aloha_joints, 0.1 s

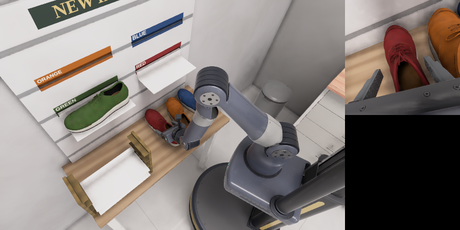R joints -20 58 111 50 -46 -9, 528 39 65, 73 -33 -60, -41 -91 0, 86. Torso joints 483. Base. Camera 224 551 1006, 27 -52 -81, -86 -51 4
[-0.350, 1.018, 1.946, 0.881, -0.810, -0.164, 0.78, 0.483, 0.000, 0.000, 0.000]

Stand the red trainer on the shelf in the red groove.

[-0.350, 1.016, 1.948, 0.883, -0.809, -0.166, 0.41, 0.483, 0.000, 0.000, 0.000]
